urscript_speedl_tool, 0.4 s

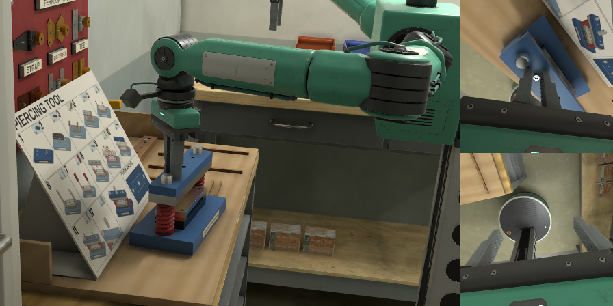R 139 225 1872, 0 100 0, 16 0 99, 110. L -77 411 1148, 1 100 0, -48 0 88, 14. Base. Camera 566, 2 31 95, 100 -6 0

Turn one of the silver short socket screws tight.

speedl(in_tool([0.000, 0.000, 0.000, 0.00, 0.00, 0.00]), a=5) # right
rq_move(0) # right
speedl(in_tool([-0.001, 0.001, -0.001, 0.00, 0.01, -1.90]), a=5) # left
rq_move(222) # left
set_base([0.000, 0.000, 0.000])
